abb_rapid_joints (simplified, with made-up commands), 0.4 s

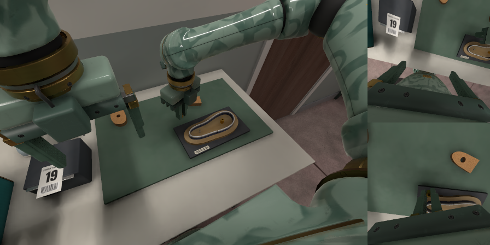R joints 115 40 -113 112 121 -87 75, 457 -171 74, 1 0 -100, 35 -94 0, 11. L joints 133 19 -92 119 153 -100 128, 323 28 242, 0 0 -100, 0 -100 0, 110. Torso joints 285. Camera 155 -33 453, 55 -27 -79, -44 -90 0
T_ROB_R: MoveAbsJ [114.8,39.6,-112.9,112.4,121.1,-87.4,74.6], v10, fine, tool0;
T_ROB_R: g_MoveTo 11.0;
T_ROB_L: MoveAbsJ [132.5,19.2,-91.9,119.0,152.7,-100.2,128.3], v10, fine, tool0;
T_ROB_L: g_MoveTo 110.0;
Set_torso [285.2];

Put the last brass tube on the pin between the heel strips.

T_ROB_R: MoveAbsJ [118.5,48.7,-117.6,127.2,116.7,-86.0,90.9], v200, fine, tool0;
T_ROB_R: g_MoveTo 0.2;
